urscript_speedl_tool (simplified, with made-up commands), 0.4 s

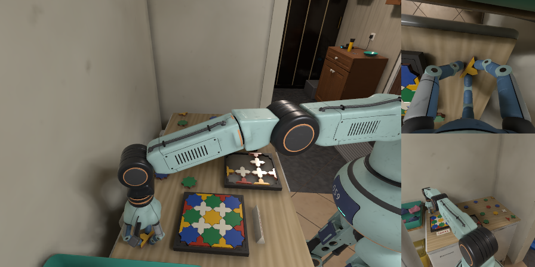R -156 563 373, -5 100 -1, -88 -4 48, 26, tips 0 -19 147, 19 11 147, -19 11 147. Base. Camera 591, -1 52 85, 100 1 0

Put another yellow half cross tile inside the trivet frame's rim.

speedl(in_tool([0.000, 0.000, 0.000, 0.00, 0.00, 0.00]), a=5)
rq_move(253)
set_thumb([0.000, 0.019, 0.000])
set_index([-0.012, -0.008, 0.000])
set_middle([0.011, -0.007, 0.000])
set_base([0.000, 0.000, 0.000])
